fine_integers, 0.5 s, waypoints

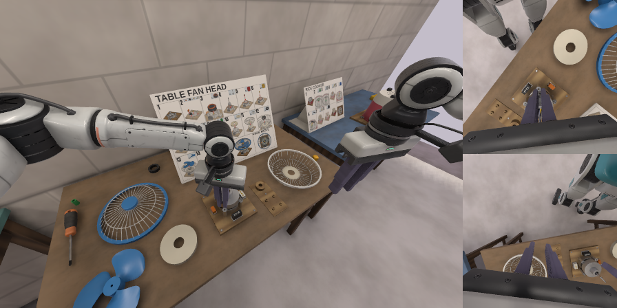R 380 -300 229, 0 0 -100, -17 98 0, 28. L 413 15 111, 1 0 -100, 22 98 0, 8. Base. Camera 153 -3 567, 73 -3 -68, -4 -100 0
37966,-29993,22873,2733,-31292,-15,2825,41263,1516,11104,3403,31171,60,782,0,0,0

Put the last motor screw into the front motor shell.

37967,-29980,22873,2735,-31295,-14,2825,40833,1242,9490,4223,31123,-32,0,-2,-3,-1
